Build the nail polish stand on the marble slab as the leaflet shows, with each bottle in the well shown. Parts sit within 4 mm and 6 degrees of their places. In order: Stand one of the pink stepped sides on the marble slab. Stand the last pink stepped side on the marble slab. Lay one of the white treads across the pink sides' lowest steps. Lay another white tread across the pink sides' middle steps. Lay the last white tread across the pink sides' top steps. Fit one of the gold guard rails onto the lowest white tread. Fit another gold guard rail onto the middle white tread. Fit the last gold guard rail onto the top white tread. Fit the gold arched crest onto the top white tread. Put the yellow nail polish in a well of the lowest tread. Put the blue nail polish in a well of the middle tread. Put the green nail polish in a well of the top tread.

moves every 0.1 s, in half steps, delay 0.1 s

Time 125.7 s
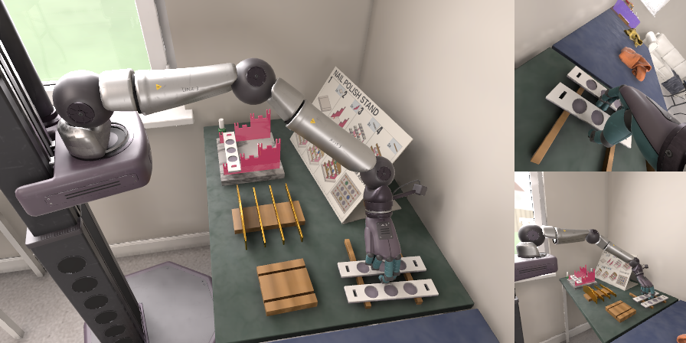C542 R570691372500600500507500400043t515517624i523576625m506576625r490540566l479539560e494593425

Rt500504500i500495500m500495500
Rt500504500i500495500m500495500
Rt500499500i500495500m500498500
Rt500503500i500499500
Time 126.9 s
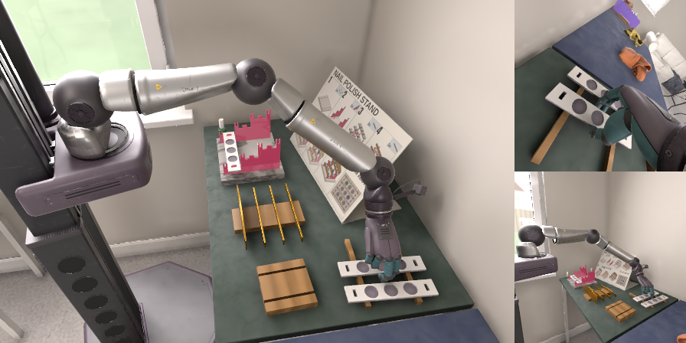C542 R570691372500600500507500400035t515521624i524571626m507571625r491540559l479540554e494593425

Rr500501498l500501498
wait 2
R497492501r499501498l500501499
R497486501
R497476501
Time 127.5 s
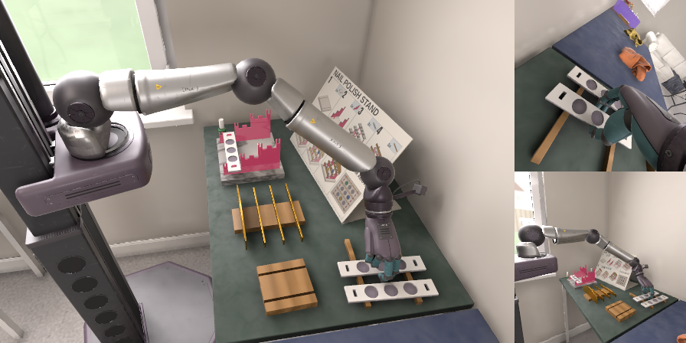C542 R570691372500600500507500400035t515521624i524571626m507571625r490541557l478541552e494593425

R495466502r500502499l500501499
R483454511
R466444525
R442436548
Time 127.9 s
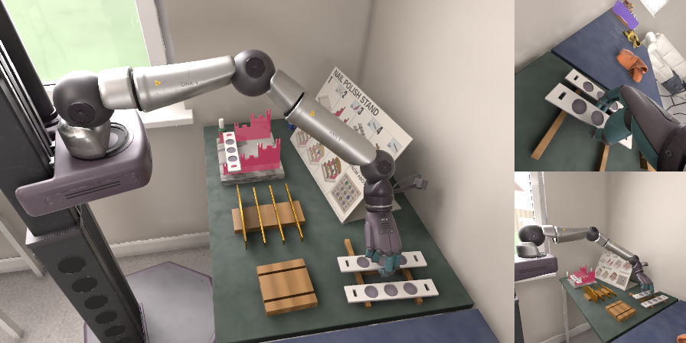C542 R569686373500600500507500400035t515521624i524571626m507571625r490543556l478542551e494589427

R424432569
R411432583
R407434590
R405438594500492500500e429404588
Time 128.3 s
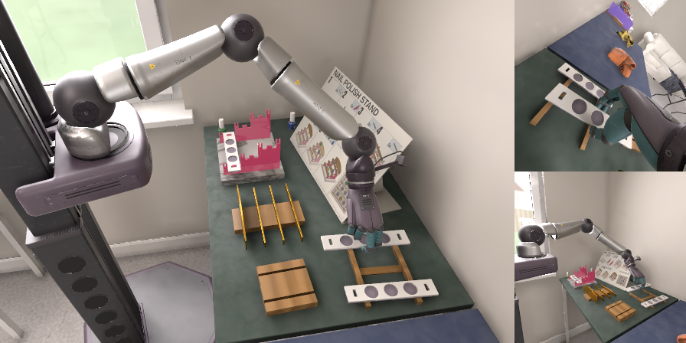C542 R556675385501600500507500400035t515521624i524571626m507571625r490543556l478542551e486571443

R403440595499482502500e420404583
R402444597499466502500
R403448599499454502500
R403450599500444500500
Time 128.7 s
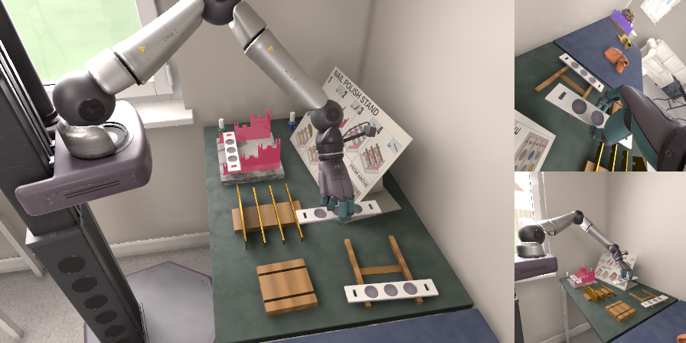C542 R541666400500600500521500402035t515521624i524571626m507571625r490543556l478542551e472556456

R405452600500440500500
R402454601500440500500
R403456604499440502500
R403458604499440502500
